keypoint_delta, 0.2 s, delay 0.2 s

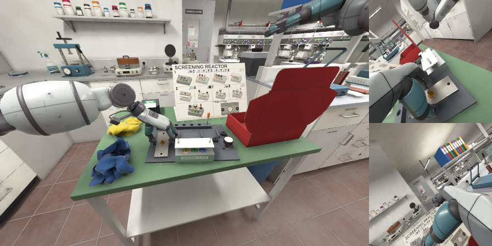R 266 -47 445, -71 26 66, 61 -24 75, 119, tips 21 -14 152, 30 130 154, 6 130 155. L -101 375 432, 5 99 10, -100 5 -3, 49, tips 21 -24 153, 33 -93 154, 9 -93 154. Camera 406, 0 54 84, 100 0 0

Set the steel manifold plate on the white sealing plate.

R500500500 L504452499516500490483500511t504461489i498520496m499518495
